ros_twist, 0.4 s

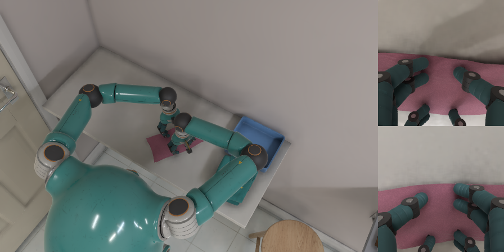R 437 -68 818, 5 7 -100, -77 64 1, 33, tips 0 -26 146, 12 24 146, -12 24 146. L 495 4 818, -6 -7 -100, 77 -64 0, 32, tips 0 25 145, 12 -24 146, -12 -24 146. Base. Camera -254 -399 2280, 47 20 -86, 40 -92 1

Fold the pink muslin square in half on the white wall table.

right_twist: {linear: {x: 0.001, y: -0.001, z: 0.000}, angular: {x: 0.03, y: 0.04, z: 0.00}}
right_gripper: {position: 0.032}
right_thumb: {thumb_x: 0.000, thumb_y: 0.000, thumb_z: 0.000}
right_index: {index_x: 0.000, index_y: 0.000, index_z: 0.000}
right_middle: {middle_x: 0.000, middle_y: 0.000, middle_z: 0.000}
left_twist: {linear: {x: 0.000, y: -0.002, z: -0.002}, angular: {x: 0.04, y: 0.05, z: 0.00}}
left_gripper: {position: 0.033}
left_thumb: {thumb_x: 0.000, thumb_y: 0.000, thumb_z: 0.000}
left_index: {index_x: 0.000, index_y: 0.000, index_z: 0.000}
left_middle: {middle_x: 0.000, middle_y: 0.000, middle_z: 0.000}
cmd_vel: {linear: {x: 0.000, y: 0.000}, angular: {z: 0.000}}
